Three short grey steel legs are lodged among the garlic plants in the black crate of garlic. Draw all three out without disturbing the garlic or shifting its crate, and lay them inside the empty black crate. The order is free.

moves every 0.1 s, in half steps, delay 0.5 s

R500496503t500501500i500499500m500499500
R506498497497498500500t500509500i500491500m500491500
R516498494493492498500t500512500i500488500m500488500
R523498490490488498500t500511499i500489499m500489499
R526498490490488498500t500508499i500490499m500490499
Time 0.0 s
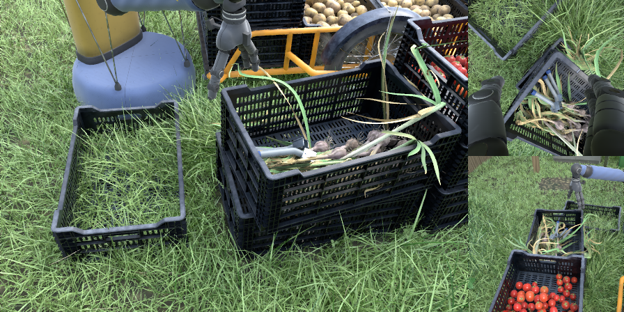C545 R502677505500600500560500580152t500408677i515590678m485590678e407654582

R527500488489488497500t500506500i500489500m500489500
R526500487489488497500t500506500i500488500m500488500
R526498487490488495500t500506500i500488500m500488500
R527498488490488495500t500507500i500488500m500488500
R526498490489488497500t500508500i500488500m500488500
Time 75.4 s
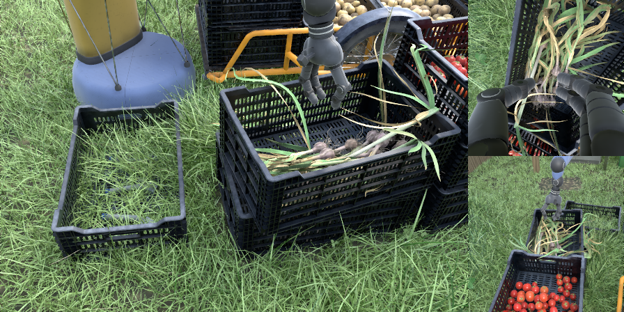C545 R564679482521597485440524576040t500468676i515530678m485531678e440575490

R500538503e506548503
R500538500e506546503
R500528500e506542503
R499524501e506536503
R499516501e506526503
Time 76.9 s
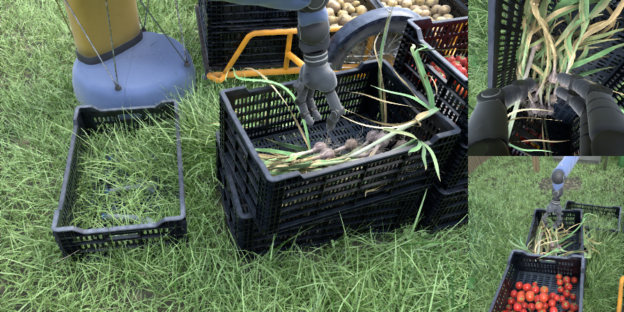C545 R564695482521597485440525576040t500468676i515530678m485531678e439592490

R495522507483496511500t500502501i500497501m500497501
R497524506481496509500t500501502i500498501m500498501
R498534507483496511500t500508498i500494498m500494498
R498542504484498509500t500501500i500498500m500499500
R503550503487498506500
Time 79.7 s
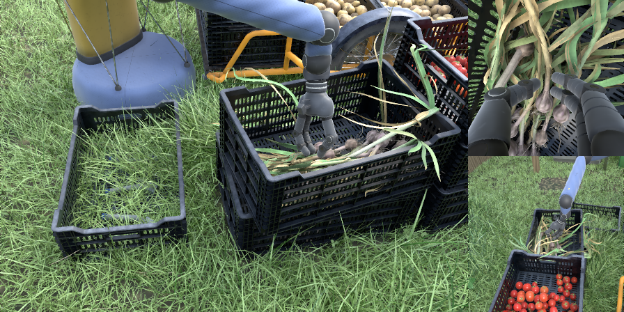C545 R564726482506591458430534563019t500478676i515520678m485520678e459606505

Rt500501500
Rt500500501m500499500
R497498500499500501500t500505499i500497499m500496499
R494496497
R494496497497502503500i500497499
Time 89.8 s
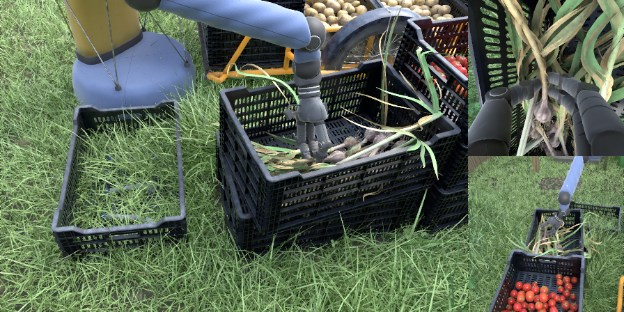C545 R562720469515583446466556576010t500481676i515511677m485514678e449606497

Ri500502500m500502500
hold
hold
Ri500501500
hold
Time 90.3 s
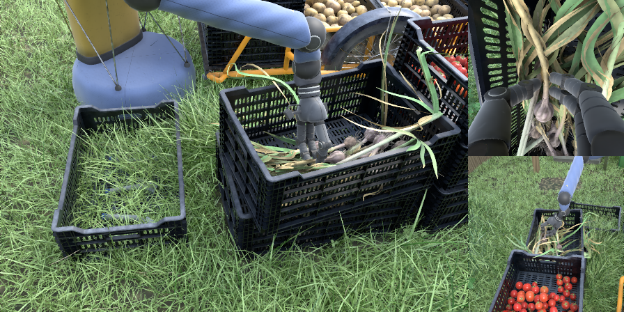C545 R562720469515583446466556576013t500480676i515514677m485517678e449606497

hold
Rt500495500i500506500m500505500
Rt500493501i500508501m500507500
Ri500508501
hold
hold
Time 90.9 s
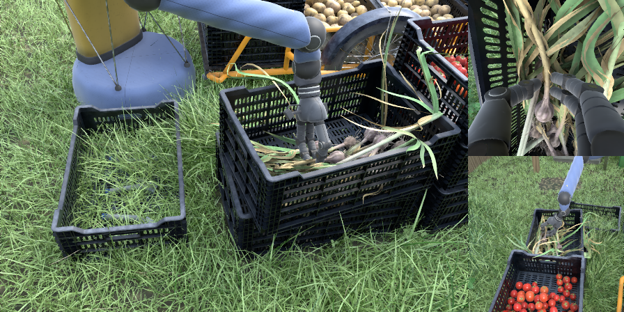C545 R562720469515583446466556576016t500480676i515517677m485519678e449606497

Rt500499500
hold
hold
R500500503t500505500i500495500m500495500
R498500504
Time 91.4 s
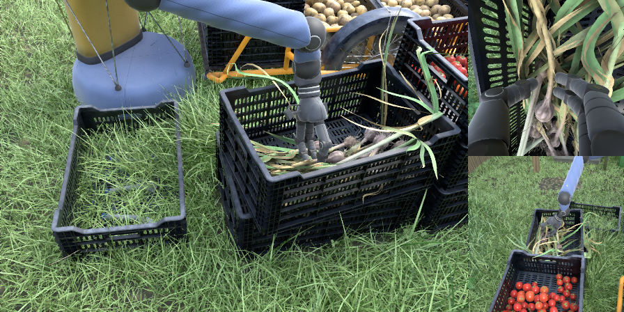C545 R562720469515583446466556576030t500473676i515525678m485526678e449606497

R497500506t500505500i500495500m500495500
R497500506t500505500i500495500m500495500
R497502506t500505500i500495500m500495500
Rt500505500i500495500m500495500
R498500504t500505500i500494500m500495500
R497500506t500505500i500499500m500495500
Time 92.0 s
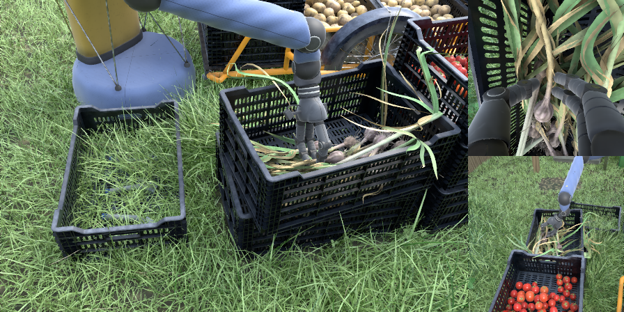C545 R562721469515583446466556576022t500478676i515521678m485521678e449607497

Rt500505500m500495500
R500498503t500501499i500498499m500499499
Rt500503498i500494498m500497498
Rt500506497i500492497m500495497
Rt500508497m500494498
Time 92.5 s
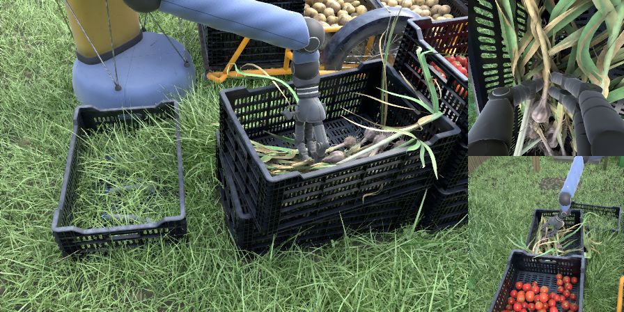C545 R561722470515583446466556576008t500484677i515515679m485515678e448607497

hold
hold
R501494501497498503500
R501492501496498504500
R501490501493498504500
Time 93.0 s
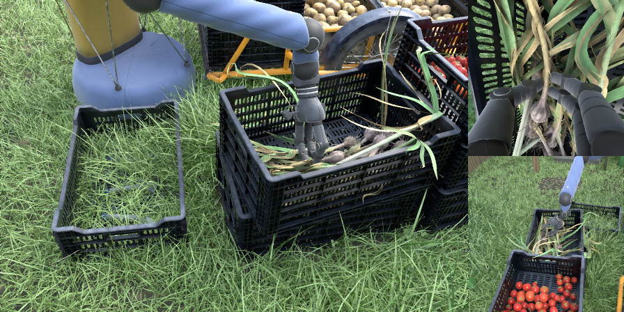C545 R561722470515583446466556576006t500485676i515514678m485513678e448607498

R501490501491498505500
R503490503493498504500
R503490503493500504500
R501490501493500504500
R503492503493498504500
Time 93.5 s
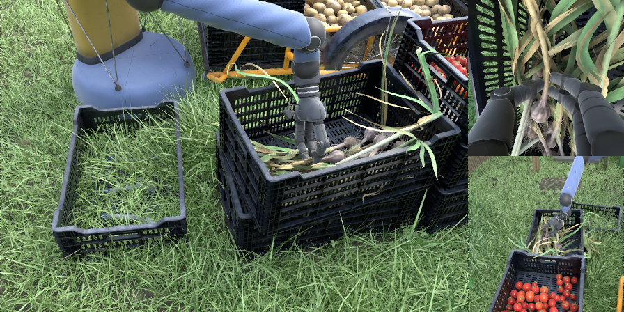C545 R562721470514582444464557574006t500486676i515514678m485514678e450607499

R501492501493496504500
R501492501493496504500
R501492501493496504500
R503492500494494503500
R503492500494494503500e508496506
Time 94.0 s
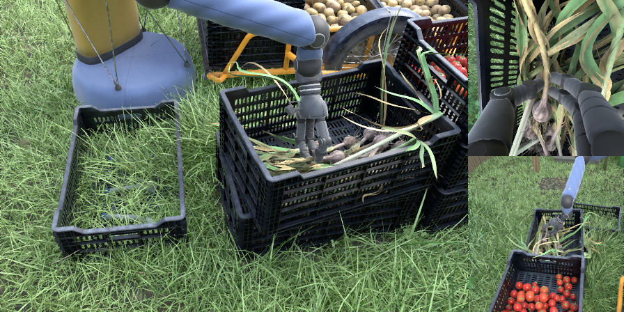C545 R562720470512578438460561569006t500486676i515514678m485514678e454606501

R500492500494496503500e510496508
R501492501493496504500i500494498m500493497
R500494500493494504500
R500494500494494503500
R500494500496496501500
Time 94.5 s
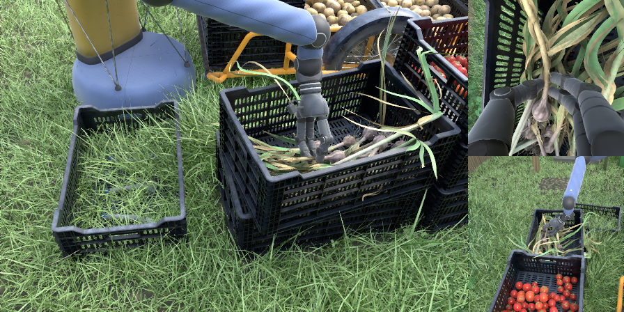C545 R563719470513575435455563564006t500486676i515514678m485514678e456605503

R500494500496498501500
hold
hold
R500496503503502500500
R500496503504502499500
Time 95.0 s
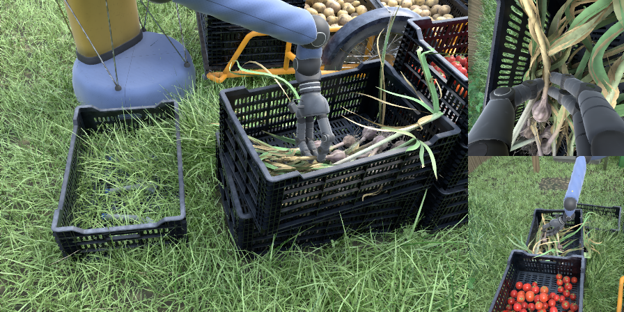C545 R563718470514571431450565558006t500486676i515514678m485514678e457604503

R500498503504504499500
R499498501504504499500
R500496503506504497500
R500496503506504497500
R498496504504502499500
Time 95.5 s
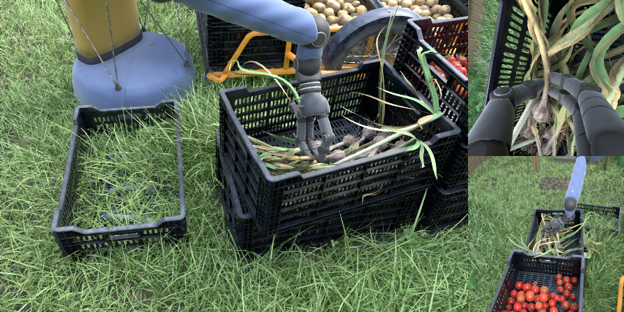C545 R563718470513572432451564559006t500486676i515514678m485514678e457604504

R498498504504502499500
R499496501506504497500
R499496501506504497500
R499496501506502497500
R500498503
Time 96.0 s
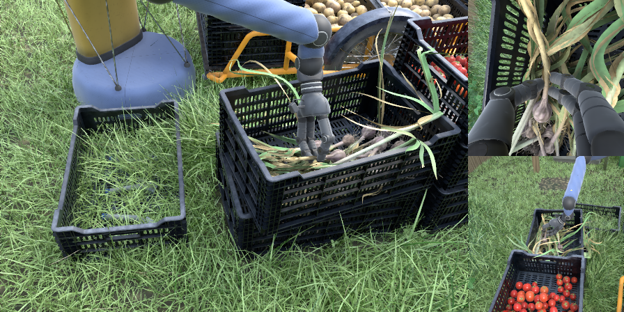C545 R563718470512575435454562563006t500486676i515514678m485514678e457604503

R500496503501502499500
R500496503
hold
hold
Rt500503499i500497500m500496499
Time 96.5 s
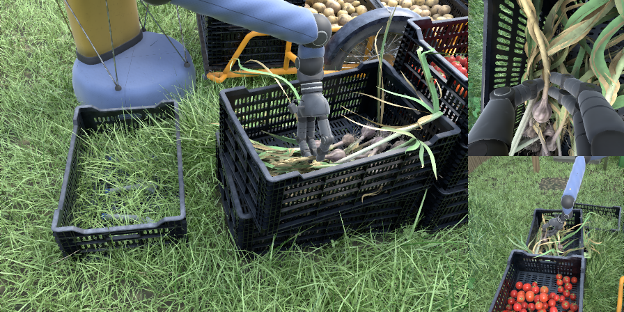C545 R563719470512578438456560567006t500486676i515514678m485514678e455605502

Rt500499500i500499500m500499500
Rt500498500i500501500m500501500
Rt500497500i500503500m500503500
Rt500497499i500504499m500504499
Rt500494500i500506499m500505499
Ri500504500
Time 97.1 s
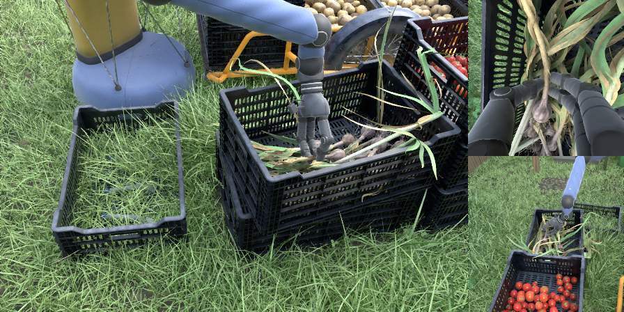C545 R563719471512578439457560568007t500485676i515515679m485515679e455605502

hold
Ri500501500
Rt500499500i500501500
hold
hold
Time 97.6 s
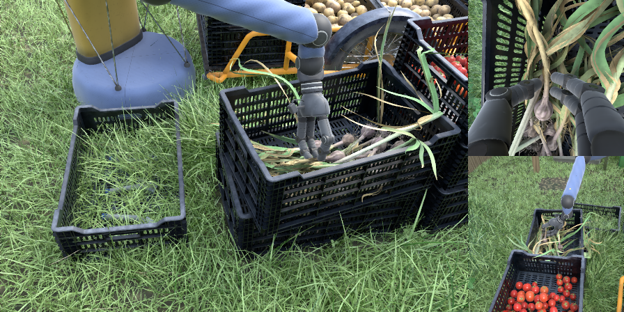C545 R563719471512578439457560568019t500479676i515520678m485520678e455605502

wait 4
R500492506
R498486510
R497482511
R497482511
R497480514
R496474517
R498462521
R496450522500500500500e504470499
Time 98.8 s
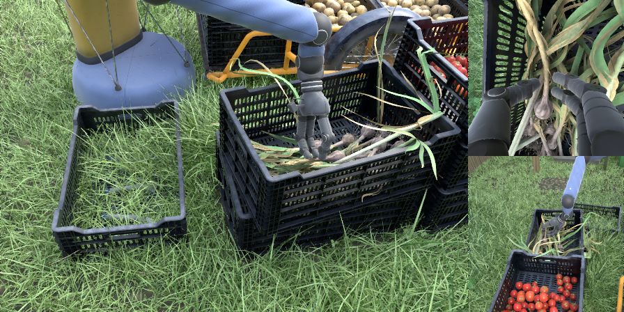C545 R563717472512578439457560568022t500477676i515521678m485521678e455604502

R496436525e506446497
R495424524e514422503
R493414522503500500500
R489408521507502502500e515380513
R485406513517504504500e508362515
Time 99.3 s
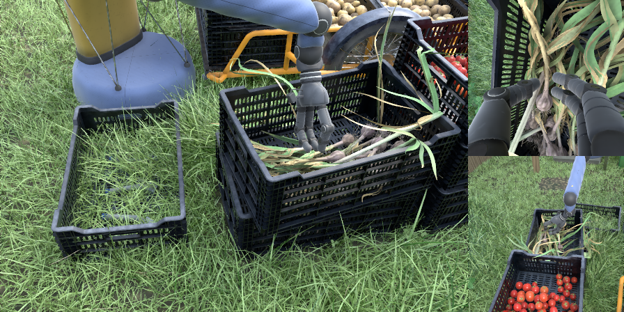C545 R562710476512578439457560568022t500477676i515521678m485521678e455599501

R484398509524504505500e486376505
R478404506529504506500e469418490
R479406503531504507500e468428491
R480408502529504506500e470426497
R483410505528504504500e476422506
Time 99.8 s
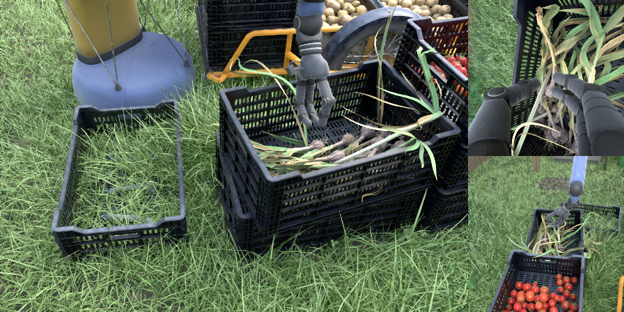C545 R560690482512580441457558569022t500477676i515521678m485521678e456570502

R484424504525502504500e480444505
R489440502520502504500
R492468500
hold
hold
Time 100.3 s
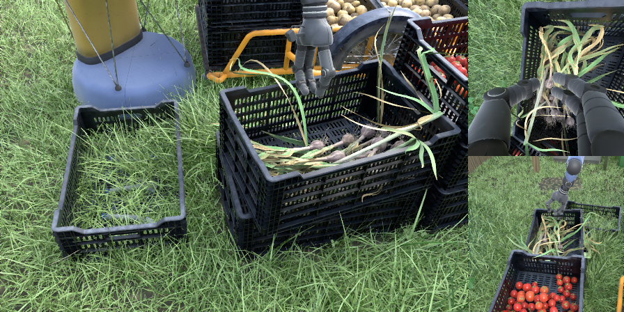C545 R554665483507593463458536583022t500477676i515521678m485521678e446546500

hold
hold
hold
hold
hold
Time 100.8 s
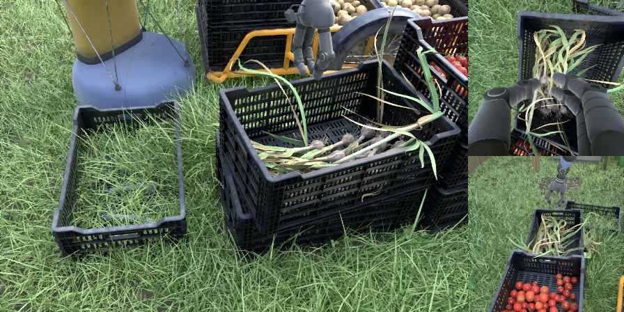C545 R552655484505596473459526587022t500477676i515521678m485521678e443542500

hold
R500496503
hold
hold
hold
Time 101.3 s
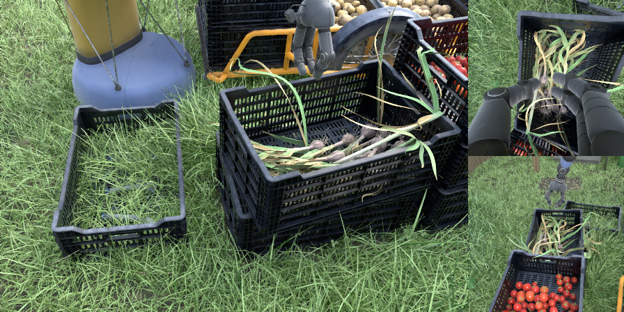C545 R552655484504596473459526587022t500477676i515521678m485521678e443542500

hold
hold
hold
hold
hold
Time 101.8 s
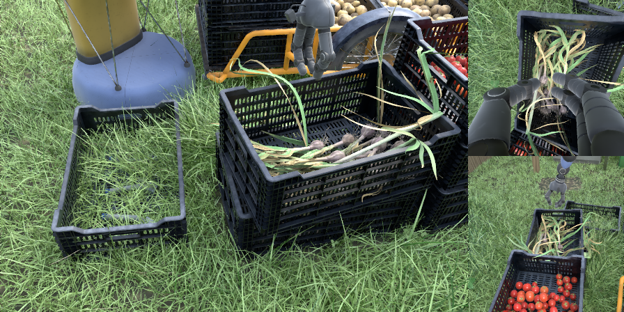C545 R552655484504596473458526587022t500477676i515521678m485521678e443542500

done
